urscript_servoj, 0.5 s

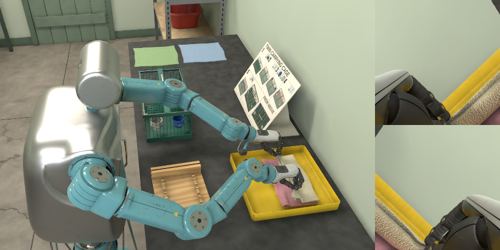R joints 66 10 -57 65 -3 -49 59, 745 -79 876, 48 1 -88, 88 3 48, 0, tips 15 38 124, 22 51 126, 3 46 124. L joints 82 19 -90 67 9 -46 83, 746 100 875, 48 -2 -88, -88 4 -48, 0, tips 16 -35 125, 22 -51 126, 3 -49 126. Torso joints 250. Base. Camera 222 -948 1855, 12 79 -60, 99 -16 -1
servoj([1.1458, 0.1824, -0.9999, 1.1309, -0.0505, -0.8604, 1.0269]) # right
rq_move(255) # right
set_thumb([0.015, 0.038, 0.124]) # right
set_index([0.022, 0.051, 0.126]) # right
set_middle([0.003, 0.046, 0.124]) # right
servoj([1.4387, 0.3290, -1.5706, 1.1648, 0.1592, -0.8010, 1.4483]) # left
rq_move(255) # left
set_thumb([0.016, -0.035, 0.125]) # left
set_index([0.022, -0.051, 0.126]) # left
set_middle([0.003, -0.049, 0.126]) # left
set_torso([0.250])
set_base([0.000, 0.000, 0.0000])

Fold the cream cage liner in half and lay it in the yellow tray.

servoj([1.0965, 0.2065, -1.0035, 1.2008, -0.0240, -0.9171, 1.0116]) # right
set_thumb([0.020, 0.073, 0.106]) # right
set_index([0.018, 0.027, 0.114]) # right
set_middle([0.005, 0.036, 0.118]) # right
servoj([1.4053, 0.3579, -1.5741, 1.2349, 0.1800, -0.8469, 1.4378]) # left
set_thumb([0.020, -0.072, 0.107]) # left
set_index([0.018, -0.025, 0.112]) # left
set_middle([0.006, -0.036, 0.118]) # left
